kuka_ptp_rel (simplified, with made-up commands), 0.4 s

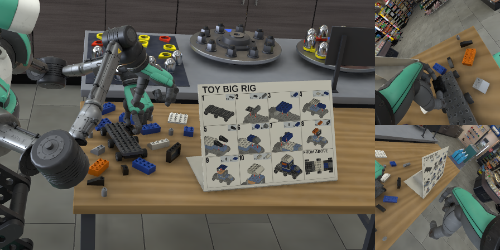R joints 100 50 -55 116 75 -95 44, 500 -130 285, 0 0 -100, 96 28 0, 36, tips 15 12 112, 15 82 114, 6 43 74, -10 40 66, -21 39 59. L joints 47 45 -28 116 78 -85 -24, 467 130 77, -2 1 -100, -33 95 1, 20, tips 17 -23 107, 17 -70 108, 6 -45 63, -10 -43 56, -22 -41 51. Torso joints 171. Base. Camera 333 -1534 969, 16 88 -46, 99 -13 8

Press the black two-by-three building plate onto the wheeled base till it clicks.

R: PTP_REL {A1 0.02, A2 0.01, A3 0.02, A4 0.07, A5 0.02, A6 -0.03, A7 0.06}
R: GRIP(36.7)
L: PTP_REL {A1 -0.39, A2 -2.38, A3 -3.11, A4 0.26, A5 -2.08, A6 0.99, A7 -0.53}
L: GRIP(4.8)
